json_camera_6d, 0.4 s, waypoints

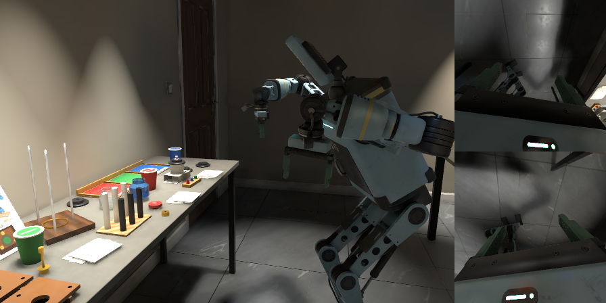R 175 -94 1875, 1 98 21, -5 -21 98, 110. L 228 78 1032, -3 95 32, -87 -18 46, 110. Base. Camera 533, -1 -98 -21
{"right": {"position": [0.175, -0.094, 1.875], "rotation": [-0.999, 0.023, -0.048, -0.052, -0.213, 0.976], "gripper": 0.110}, "left": {"position": [0.228, 0.078, 1.032], "rotation": [-0.496, 0.263, -0.827, -0.868, -0.181, 0.463], "gripper": 0.110}, "base": [0.000, 0.000, 0.000]}

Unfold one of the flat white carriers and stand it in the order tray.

{"right": {"position": [0.174, -0.094, 1.875], "rotation": [-0.999, 0.023, -0.048, -0.052, -0.213, 0.976], "gripper": 0.110}, "left": {"position": [0.214, 0.099, 1.062], "rotation": [-0.308, 0.352, -0.884, -0.951, -0.124, 0.282], "gripper": 0.110}, "base": [0.000, 0.000, 0.000]}
